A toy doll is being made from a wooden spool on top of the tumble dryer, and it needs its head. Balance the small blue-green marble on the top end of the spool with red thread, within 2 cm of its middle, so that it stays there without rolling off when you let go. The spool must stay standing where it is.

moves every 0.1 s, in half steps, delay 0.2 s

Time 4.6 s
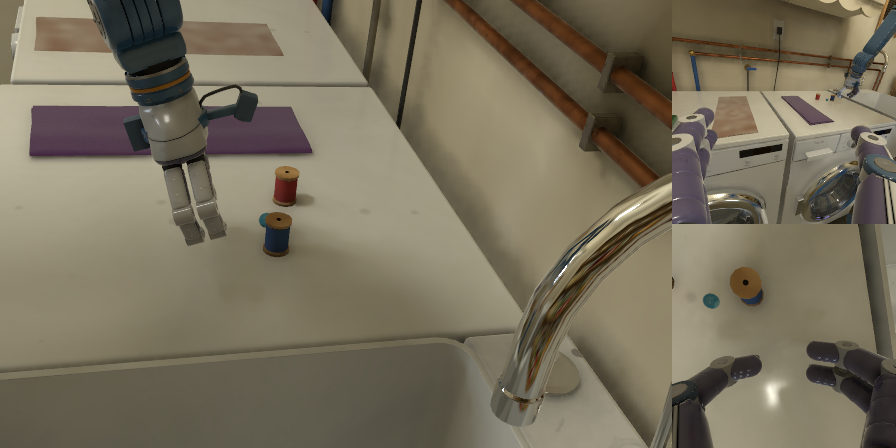C533 R484619425534594494516488402038t500472630i512527630m488527630e447491390 L328584544599506488488495401126t500575645i512426647m488426647e269519493

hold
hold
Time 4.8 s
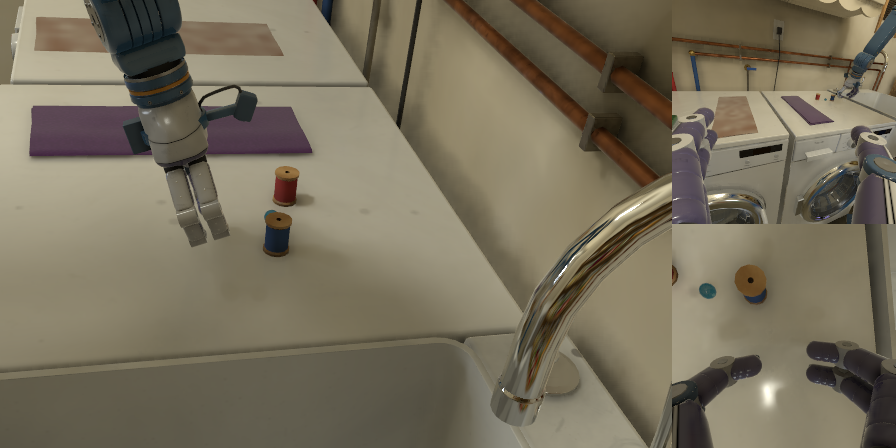C533 R484619425534594495519487403038t500472630i512527630m488527630e447491389 L328584544599506488488495401126t500575645i512426647m488426647e269519493

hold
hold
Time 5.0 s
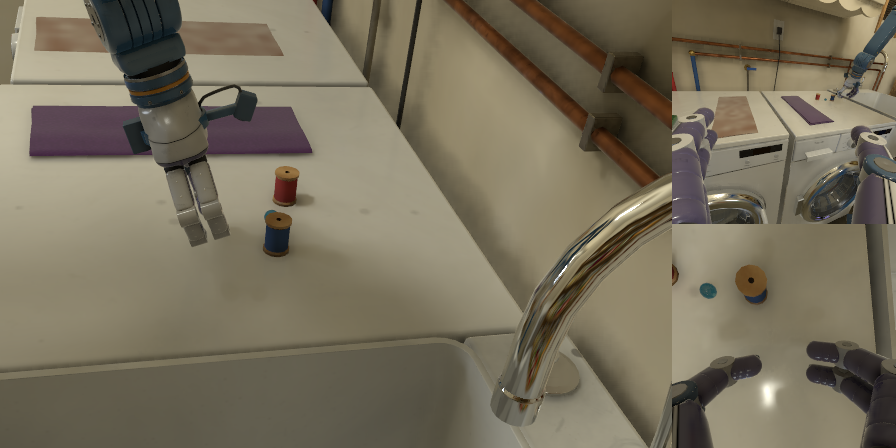C533 R484619425534594495519487403038t500472630i512527630m488527630e447491389 L328584544599506488488495401126t500575645i512426647m488426647e269519493

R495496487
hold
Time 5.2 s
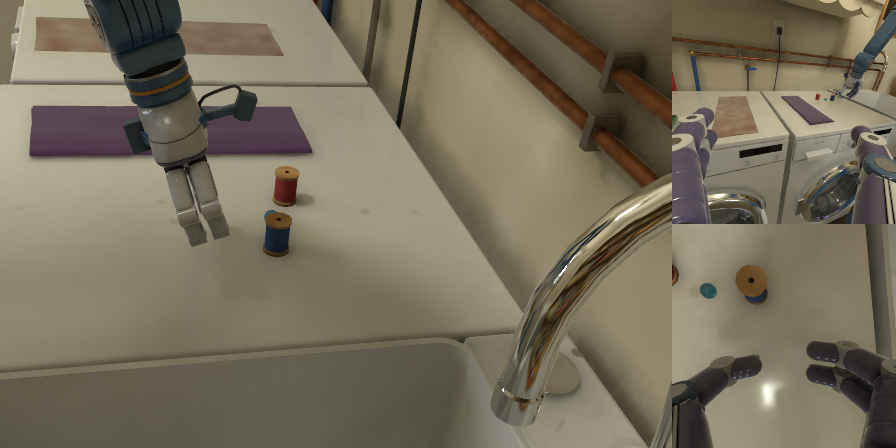C533 R484619425534594495519487403038t500472630i512527630m488527630e447491389 L328584544599506488488495401126t500575645i512426647m488426647e269519493

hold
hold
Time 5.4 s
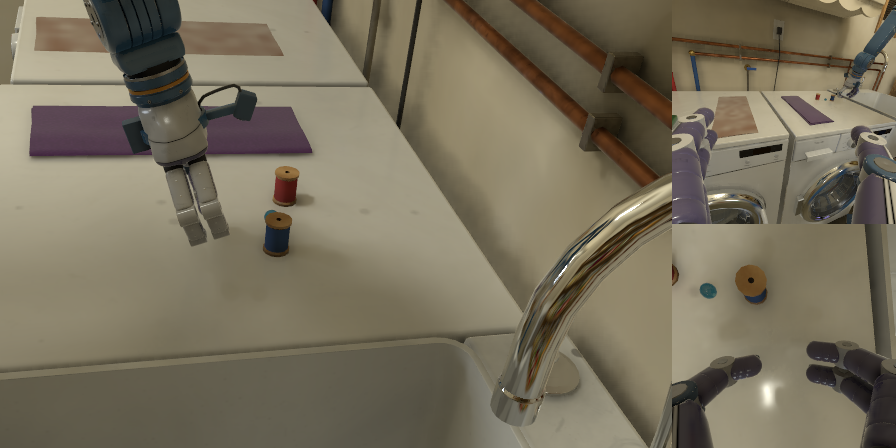C533 R484618425534594495519488403038t500472630i512527630m488527630e447491389 L328584544599506488488495401126t500575645i512426647m488426647e269519493

R503496495504496500500t500506500i500495500m500495500
R507492503511490501500
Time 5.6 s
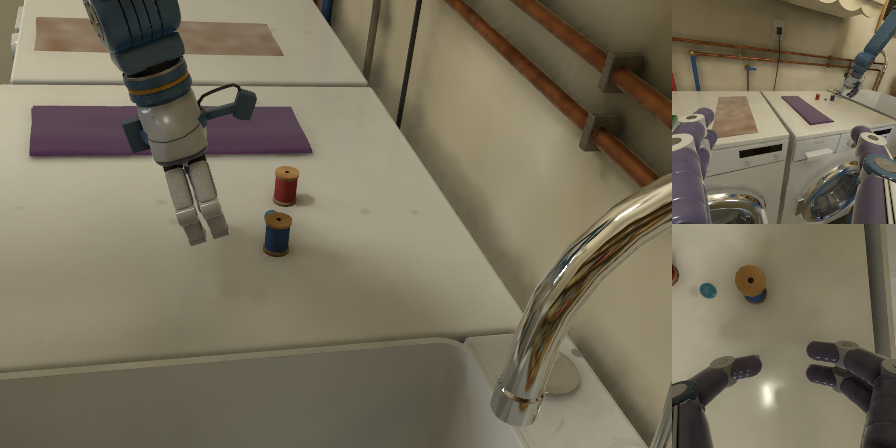C533 R484618425534594495519488403038t500472630i512527630m488527630e447491389 L328584544599506488488495401126t500575645i512426647m488426647e269519493

R512488512517484501500i500495500m500495500
R517484521524478500500t500503500i500496500m500496500
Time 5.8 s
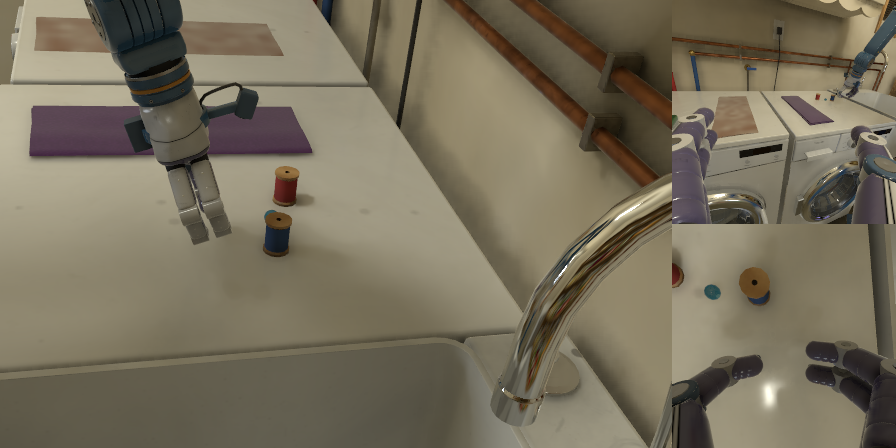C533 R485618427534594499522491403031t500476630i512524631m488524631e448491386 L328584545599506488488495401126t500575645i512426647m488426647e269519493

R518480524527472499500t500502498i500497499m500497499
R513482524525470498500t500501500i500498500m500498500
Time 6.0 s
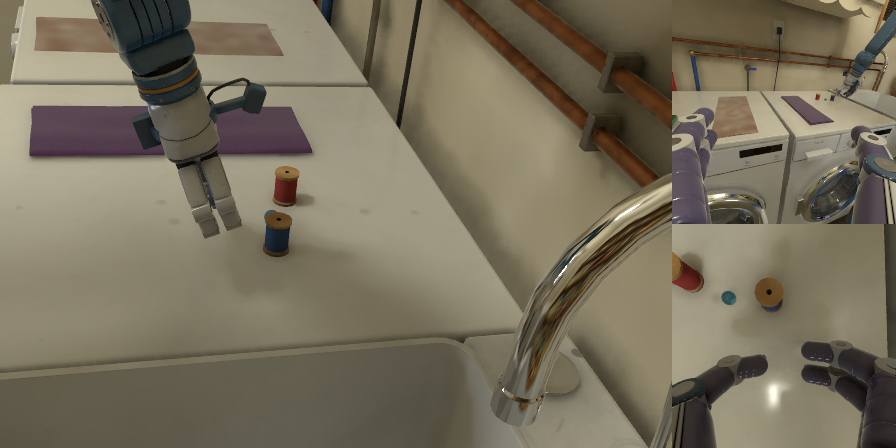C533 R488616431533594510530500405027t500478630i512522630m488522630e450491382 L328584544599506488488495401126t500575645i512426647m488426647e269519493

R511484525521470497500t500504497i500495498m500495498
R509486524520468496500t500498500i500500501m500500501
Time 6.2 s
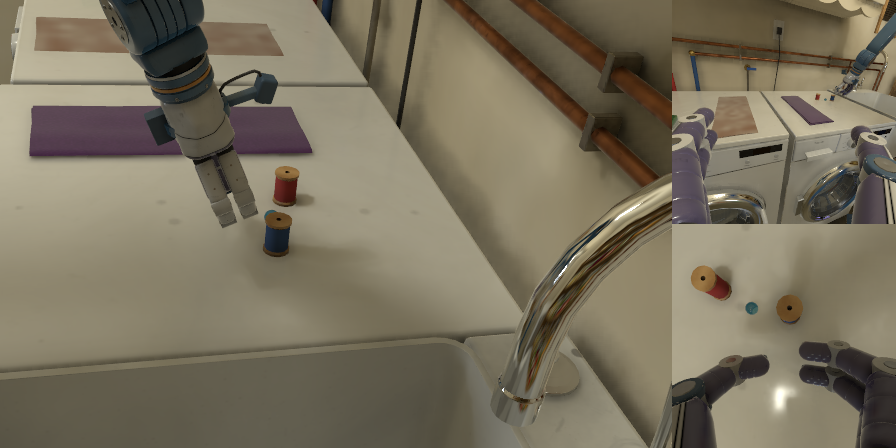C533 R490614435532592523541508409024t500479629i512520630m488520630e452491376 L328584544599506488488495401126t500575645i512426647m488426647e269519493

R509486524517466492500t500499501
R510486520513466491500i500502501m500502501
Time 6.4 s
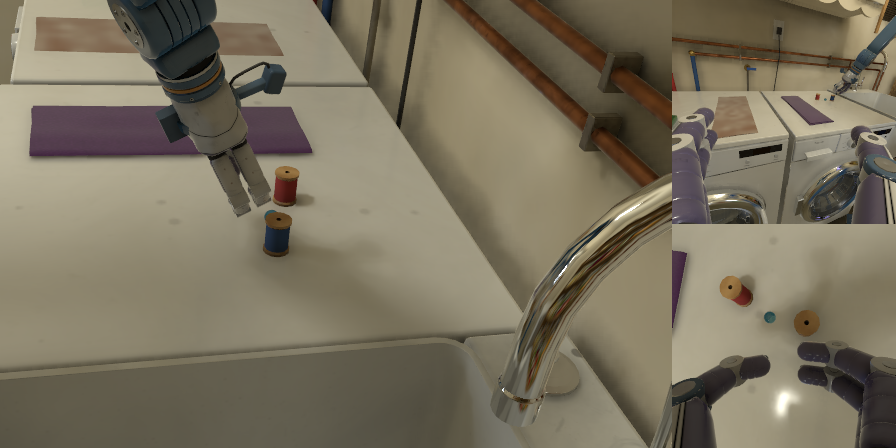C533 R491612439530590533551514415020t500481628i512518630m488518629e453492373 L328584544599506488488495401126t500575645i512426647m488426647e269519493

R505492513508472493500t500500501
R504494506504480495500
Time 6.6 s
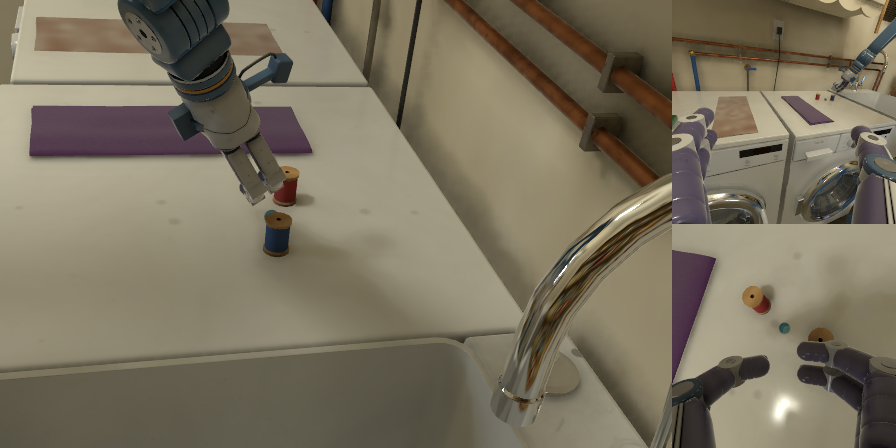C533 R493611442528587541562516423024t500479629i512519631m488519631e454493371 L328584544599506488488495401126t500575645i512426647m488426647e269519493

R501498503503484495500
R498498504502482496500
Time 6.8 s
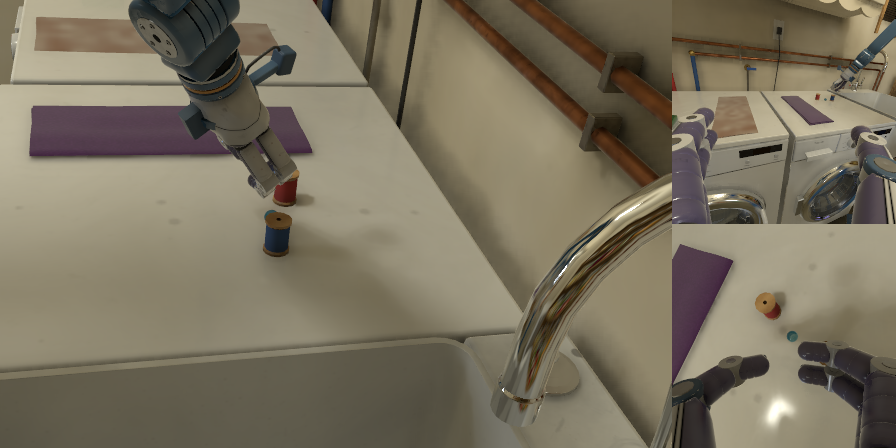C533 R494610444526586545569516429024t500479630i512520631m488520631e454494371 L328584544599506488488495401126t500575645i512426647m488426647e269519493

R501498507502476492500
R507496510501470489500
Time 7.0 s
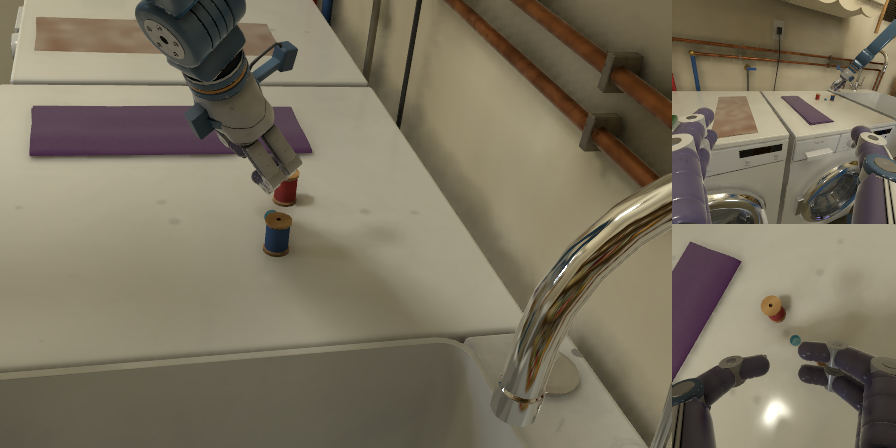C533 R494610445524585547573515434024t500479630i512520631m488520631e454494371 L328584544599506488488495401126t500575645i512426647m488426647e269519493

R510498511497466488500
R507502510494466489500
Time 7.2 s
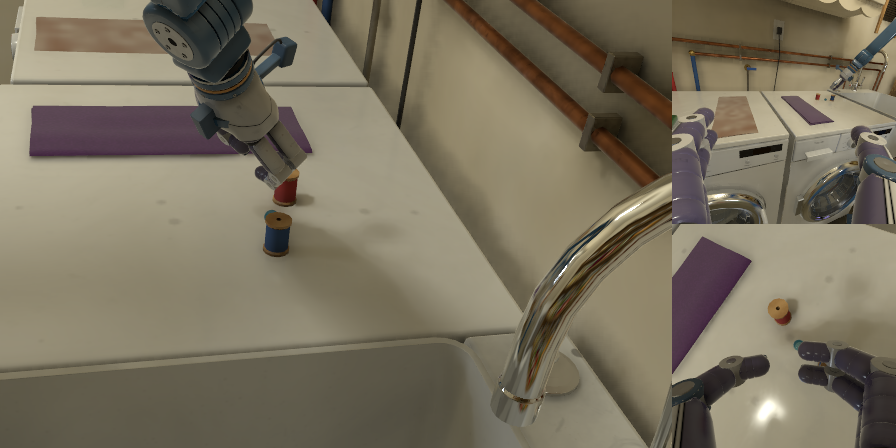C533 R495609447522584550581513443024t500479630i512520631m488520631e454495372 L328584544599506488488495401126t500575645i512426647m488426647e269519493

R504504506492466488500
R506506501490466489500
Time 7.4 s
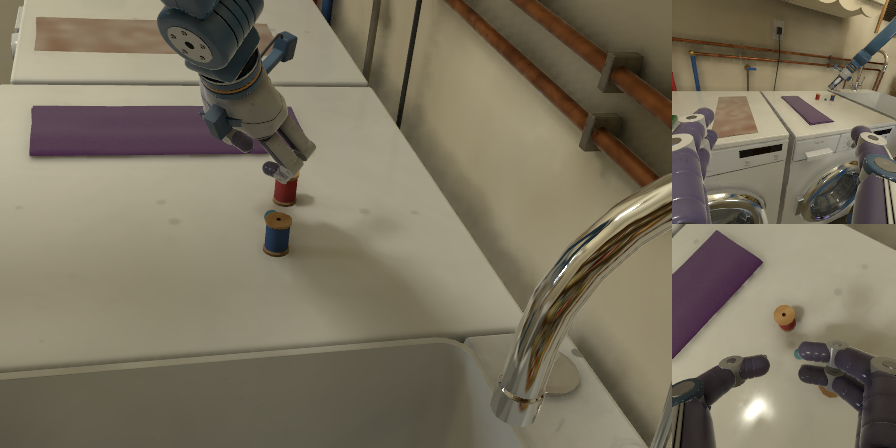C533 R495610449519584551588508453024t500479630i512520631m488520631e454495374 L328584544599506488488495401126t500575645i512426647m488426647e269519493

R506506496487466490500
R505508494487466490500
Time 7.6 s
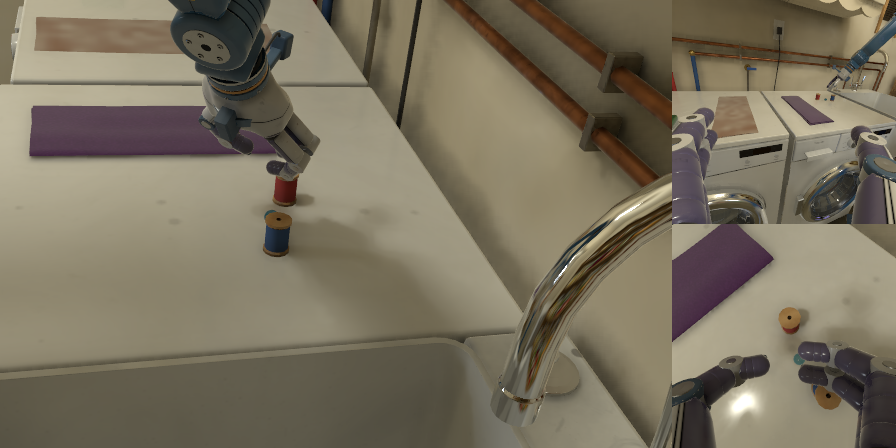C533 R496611451516585550594503465024t500479630i512520631m488520631e454496376 L328584544599506488488495401126t500575645i512426647m488426647e269519493

R504508491485466489500
R503510488483466490500
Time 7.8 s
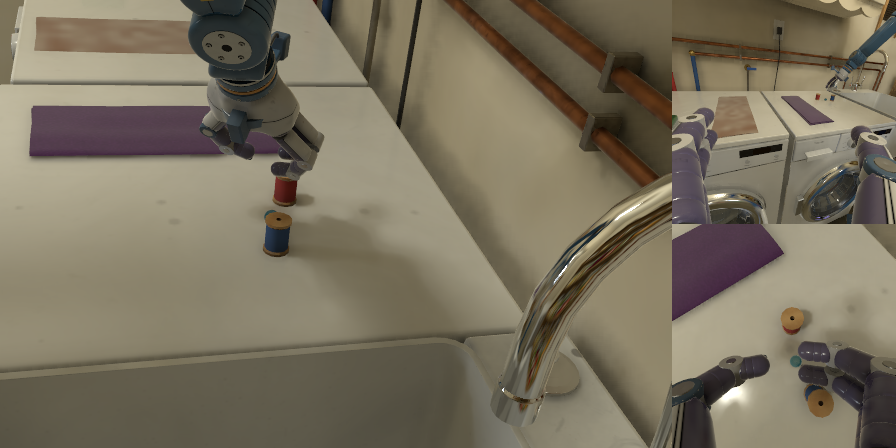C533 R496612451513587548597498477024t500479630i512520631m488520631e454497379 L328584544599506488488495401126t500575645i512426647m488426647e269519493

R504510486482470492500
R504508486484474492500
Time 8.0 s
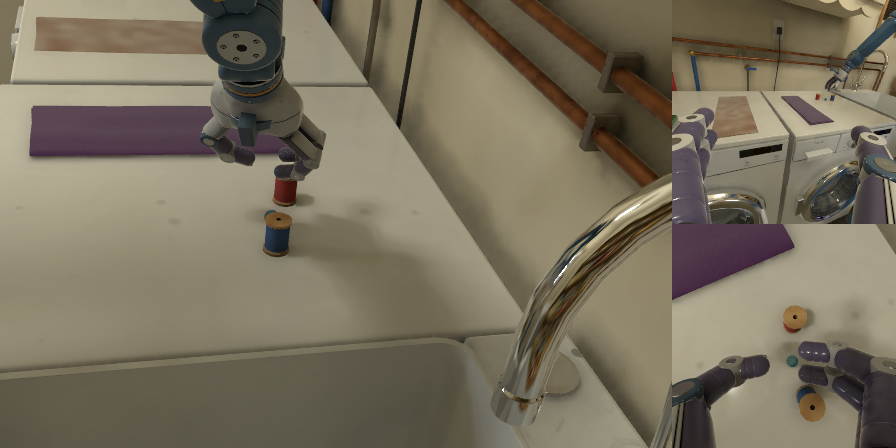C533 R496614450510589544599493491024t500479630i512520631m488520631e453498381 L328584544599506488488495401126t500575645i512426647m488426647e269519493

R504504486487480494500
R501502487491488496500
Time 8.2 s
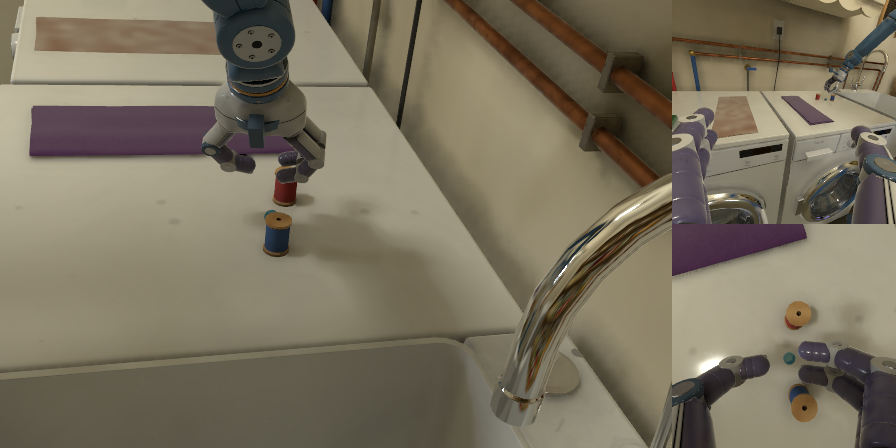C533 R497615450508591540600490501024t500479630i512520631m488520631e453499384 L328584544599506488488495401126t500575645i512426647m488426647e269519493

hold
hold
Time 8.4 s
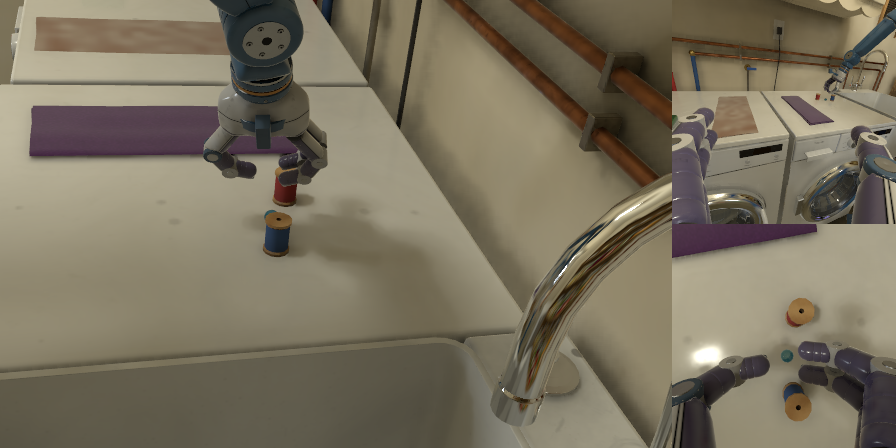C533 R497616449507592537599489507024t500479630i512520631m488520631e453500385 L328584544599506488488495401126t500575645i512426647m488426647e269519493

R505508489500500500500
R510520487
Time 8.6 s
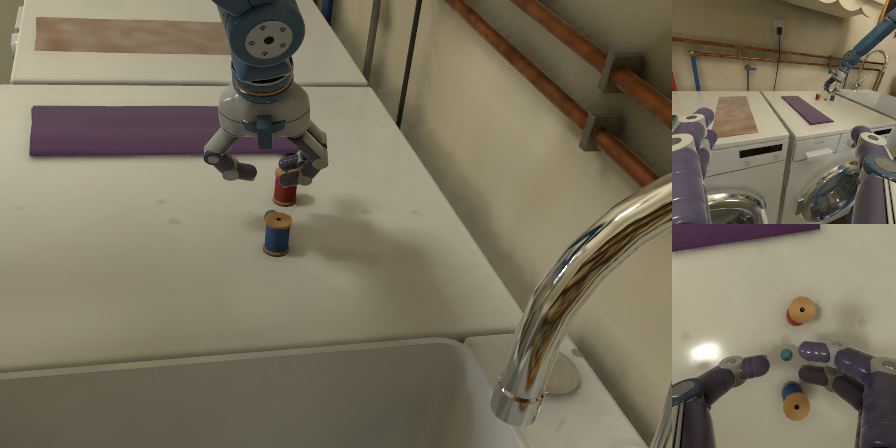C533 R497616449508593537599489507024t500479630i512520631m488520631e453500385 L328584544599506488488495401126t500575645i512426647m488426647e269519493

R509534489
R507542490
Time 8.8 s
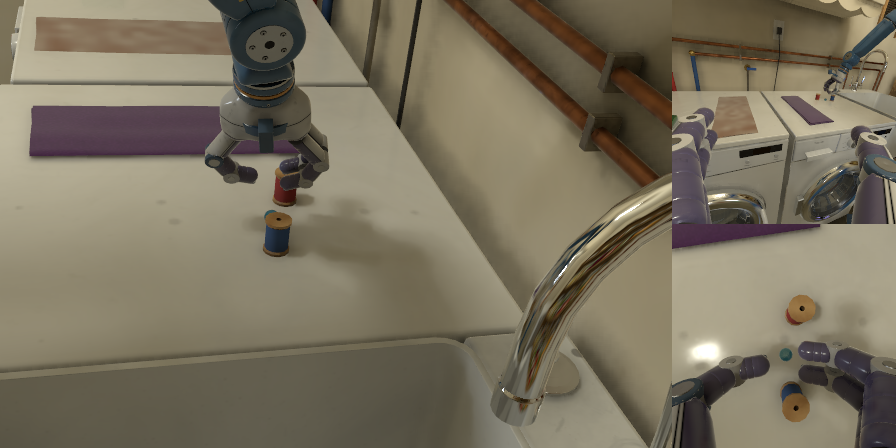C533 R498619449507593537599489508024t500479630i512520631m488520631e453502386 L327584544599506488488495401126t500575645i512426647m488426647e269519493

R502540492
R499530493
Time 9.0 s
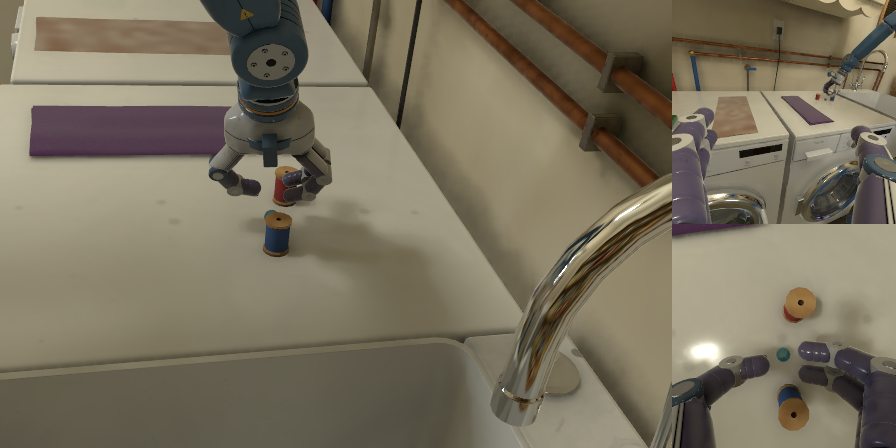C533 R499623448507593537599490508024t500479630i512520631m488520631e453506388 L328584544599506488488495401126t500575645i512426647m488426647e269519493

R499520493
R502512492
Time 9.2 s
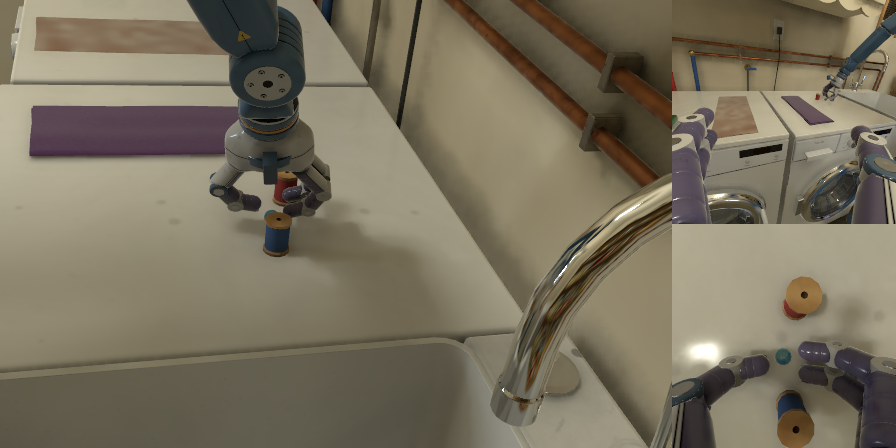C533 R499627448507593537599490508024t500479630i512520631m488520631e453509390 L328584544599506488488495401126t500575645i512426647m488426647e269519493

R500506491
R499504493
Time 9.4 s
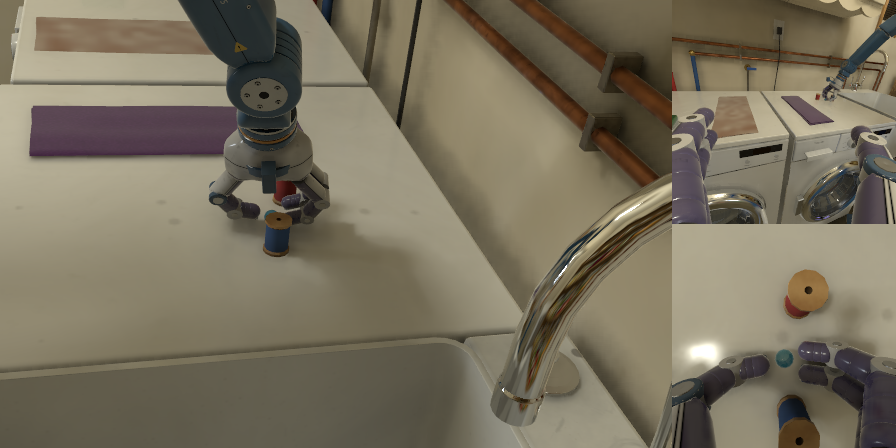C533 R499629448507593537599489508024t500479630i512520631m488520631e453511390 L328584544599506488488495401126t500575645i512426647m488426647e269519493

hold
hold
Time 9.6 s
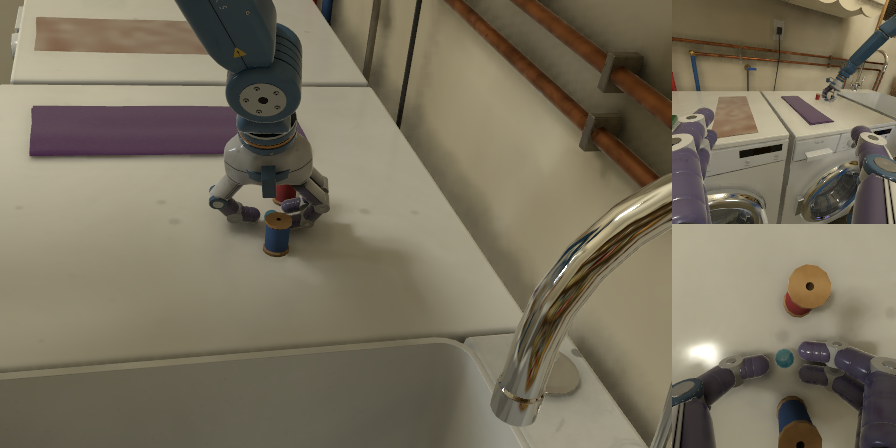C533 R499630448507593537599489508024t500479630i512520631m488520631e453511391 L328584544599506488488495401126t500575645i512426647m488426647e269519493

hold
Rt500505500i500495500m500495500
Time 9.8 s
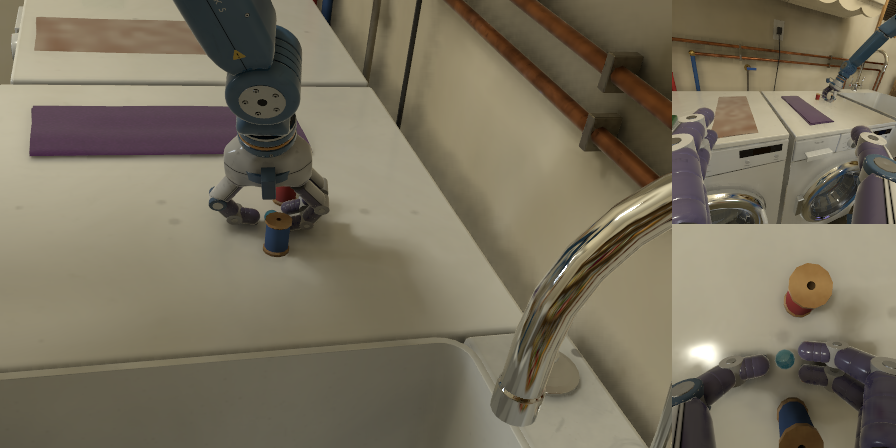C533 R499630448507593537599489508024t500479630i512520631m488520631e453511391 L328584544599506488488495401126t500575645i512426647m488426647e269519493

hold
Rt500505500i500495500m500495500
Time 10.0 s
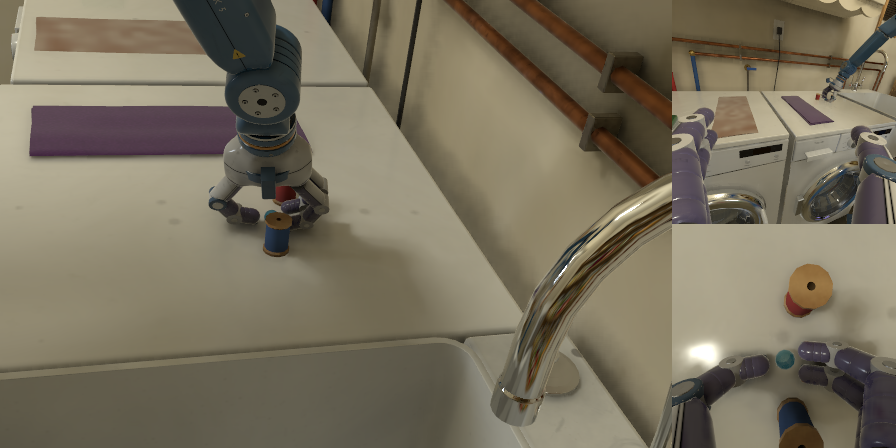C533 R499630448507593537599489508022t500480630i512519631m488519631e453511391 L328584544599506488488495401126t500575645i512426647m488426647e269519493

Rt500503500i500495500m500495500
Rt500503500i500495500m500495500
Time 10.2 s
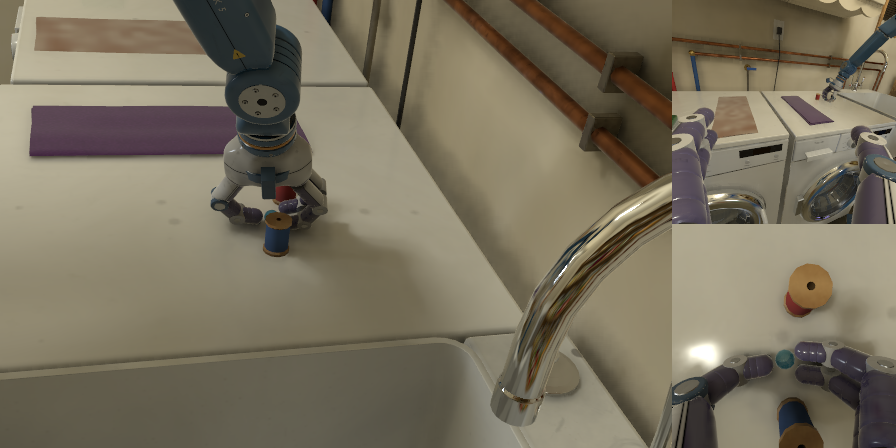C533 R499630448507593537599489508015t500483630i512516631m488516631e453511391 L328584544599506488488495401126t500575645i512426647m488426647e269519493

Rt500503500i500495500m500495500
Rt500504500i500495500m500495500
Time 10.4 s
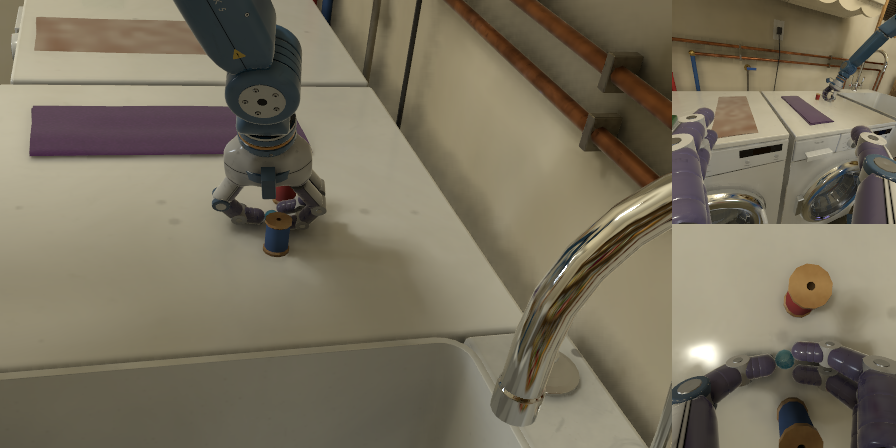C533 R499630448507593537599489508011t500485630i512513631m488513631e453511391 L328584544599506488488495401126t500575645i512426647m488426647e269519493

Rt500499500i500500499m500495500
Ri500501499m500495500
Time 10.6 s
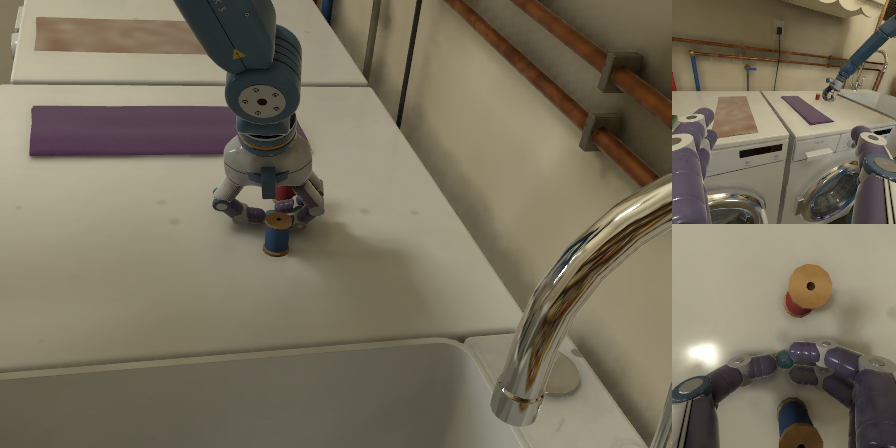C533 R499630448507593537599489508008t500486630i512512631m488510631e453511391 L328584544599506488488495401126t500575645i512426647m488426647e269519493

Rt500501499i500498499m500500499
Rt500504498i500496499m500499499
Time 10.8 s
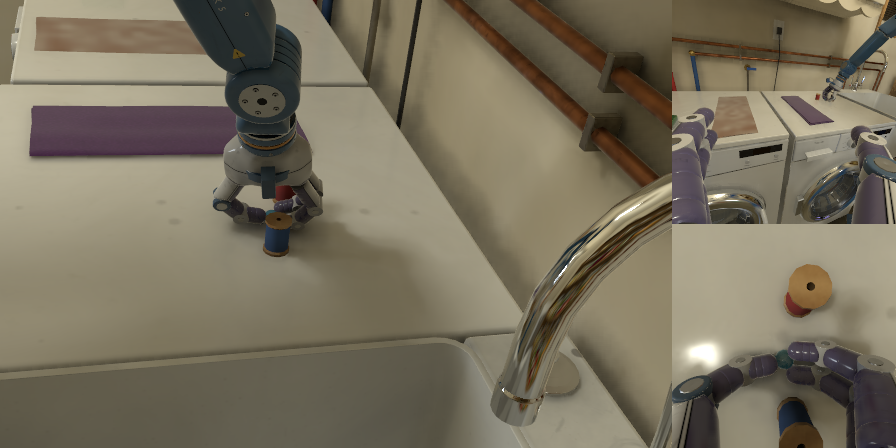C533 R499630448507593537599489508008t500485630i512512631m488508631e453511391 L328584544599506488488495401126t500575645i512426647m488426647e269519493

Rt500505497
Ri500495498m500498499
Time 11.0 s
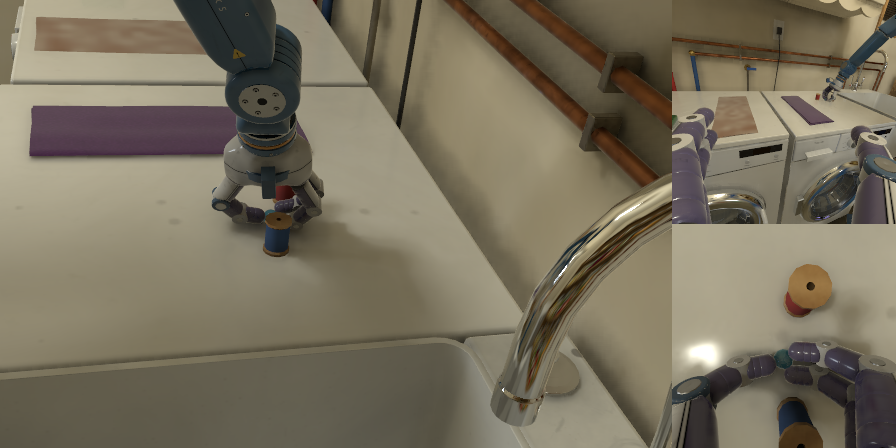C533 R499630448507593537599489508007t500486630i512512631m488508630e453511391 L328584544599506488488495401126t500575645i512426647m488426647e269519493

Rt500504498
hold
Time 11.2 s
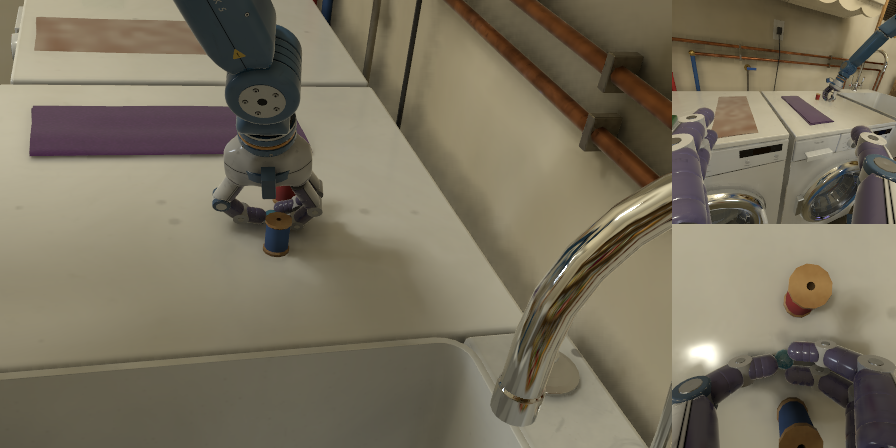C533 R499630448507593537599489508006t500486629i512511631m488508630e453511391 L328584544599506488488495401126t500575645i512426647m488426647e269519493

hold
R499490493500504500500
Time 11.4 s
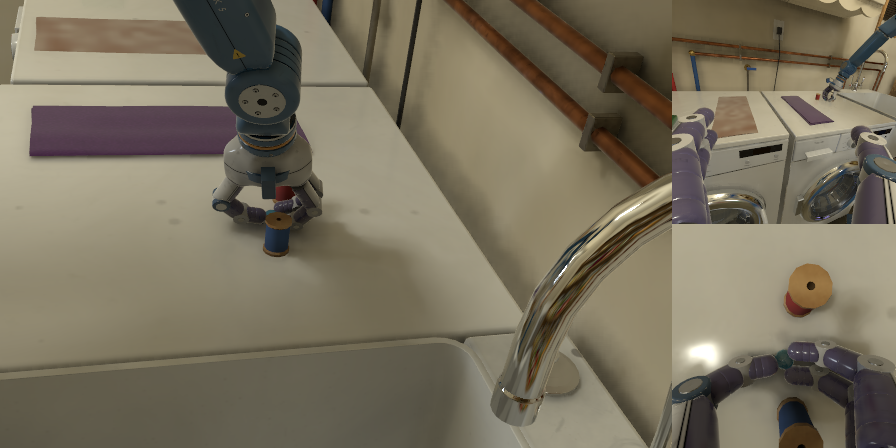C533 R499630448507593537599489508006t500486629i512511631m488507630e453511391 L328584544599506488488495401126t500575645i512426647m488426647e269519493

R499480493502506501500
R501462494503508499500
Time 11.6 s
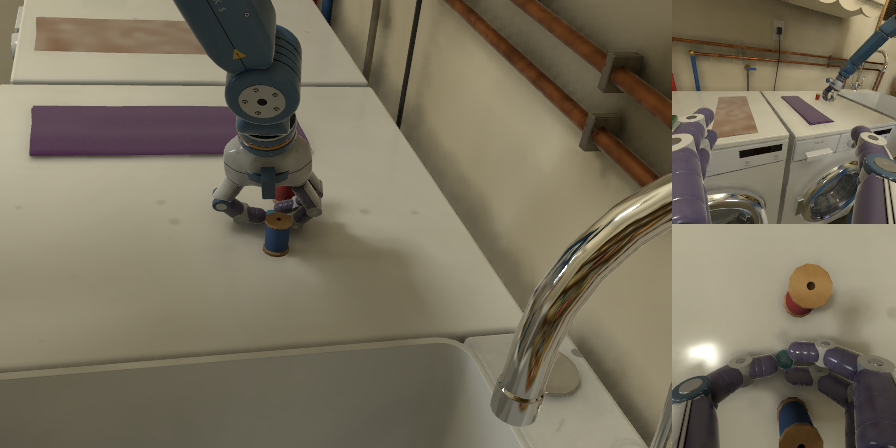C533 R499630448507593537599489507005t500487629i512511631m488507629e453511391 L328584544599506488488495401126t500575645i512426647m488426647e269519493

R502446496501510498500
R505428504500512500500i500494497
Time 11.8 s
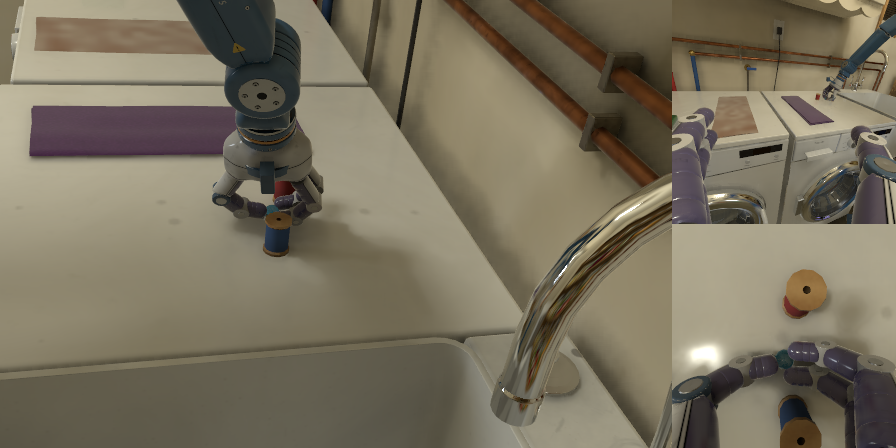C533 R499626449508592538599489504005t500487629i512511631m488506629e453508389 L328584544599506488488495401126t500575645i512426647m488426647e269519493

R508420512500512500500
R512438526500510500500i500493496
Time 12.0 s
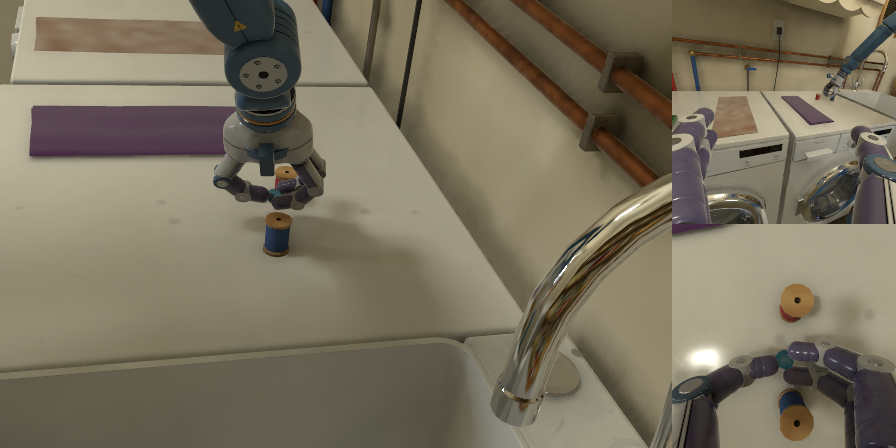C533 R499620450510592538599489500005t500487629i512511631m488506629e453503387 L328584544599506488488495401126t500575645i512426647m488426647e269519493

R514470533500510500500t500504498
R510494527501510498500m500500501
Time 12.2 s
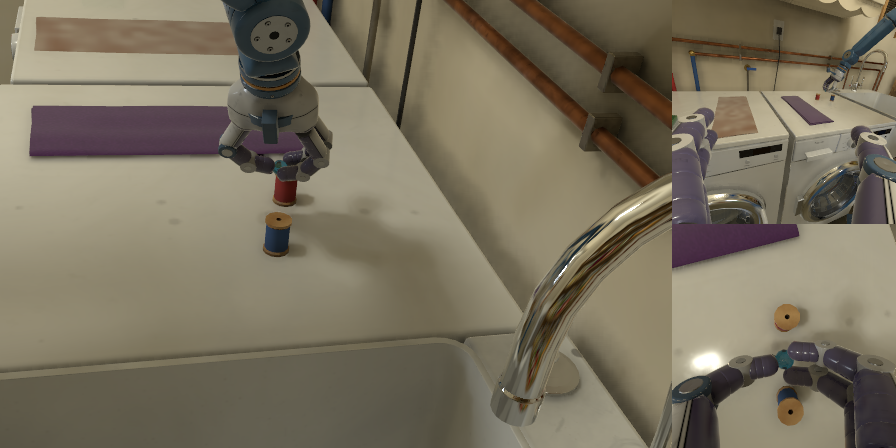C533 R501612453511592538599489497005t500487629i512511631m488506629e452499387 L327583544599506488488495401126t500575645i512426647m488426647e269519493

R504506511501508498500
R501506498t500505498
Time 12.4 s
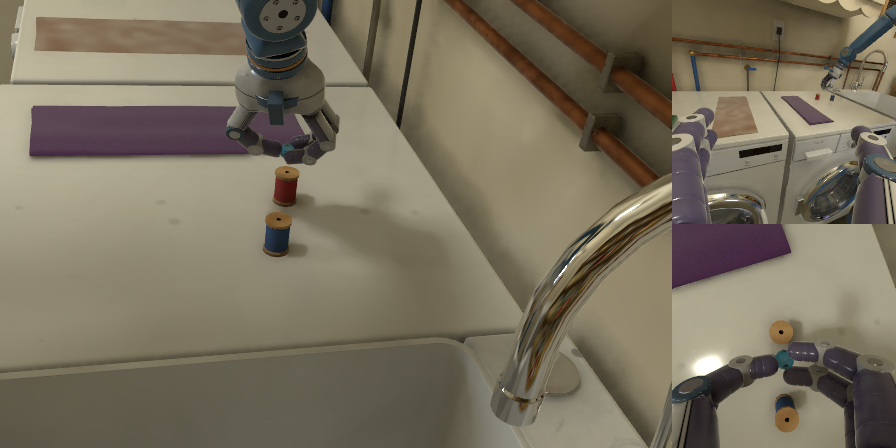C533 R502612457513592538599489493005t500487629i512511631m488506629e450500390 L328584544599506488488495401126t500575645i512426647m488426647e269519493

Ri500492495
hold
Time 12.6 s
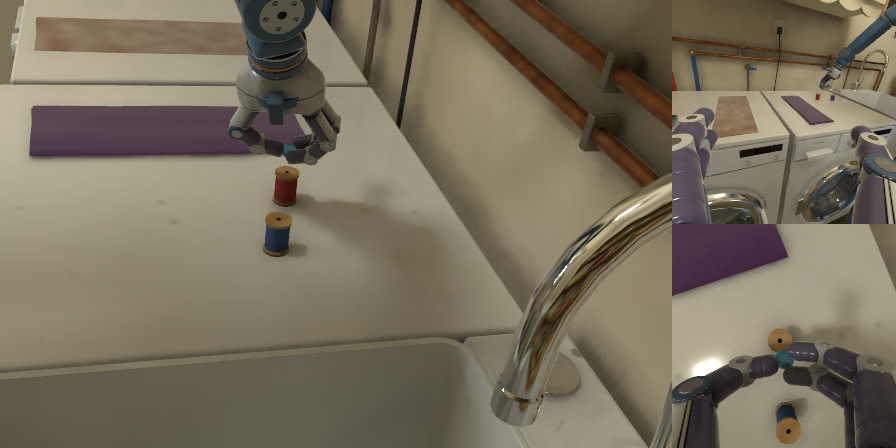C533 R502613458513592538599489492005t500487629i512511631m488506630e450501391 L328584545599506488488495401126t500575645i512426647m488426647e269519493

hold
R498508504
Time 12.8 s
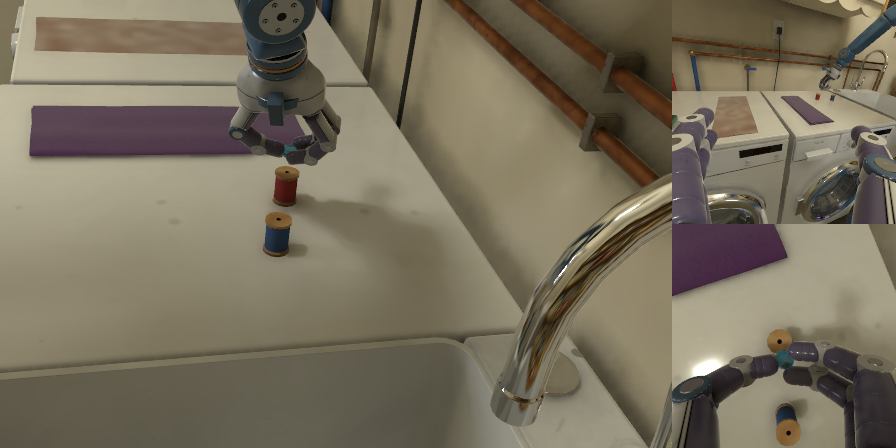C533 R502613458513591538599489492005t500487630i512511631m488506630e450501391 L328584544599506488488495401126t500575645i512426647m488426647e269519493

R499520513
R499524513
